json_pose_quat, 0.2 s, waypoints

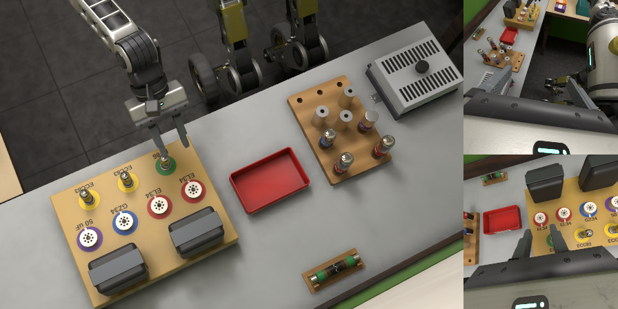R 482 -463 975, 64 4 -77, 6 -100 0, 36. L 258 157 1147, 13 -80 -59, -99 -10 -8, 110. Base. Camera 857 -545 1989, -29 17 -94, 41 91 4
{"right": {"position": [0.482, -0.463, 0.975], "rotation": [0.010, -0.939, -0.028, -0.342], "gripper": 0.036}, "left": {"position": [0.258, 0.157, 1.147], "rotation": [0.275, 0.648, -0.613, 0.359], "gripper": 0.110}, "base": [0.000, 0.000, 0.000]}

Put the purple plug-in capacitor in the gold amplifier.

{"right": {"position": [0.510, -0.424, 1.001], "rotation": [0.003, -0.938, -0.003, -0.348], "gripper": 0.046}}
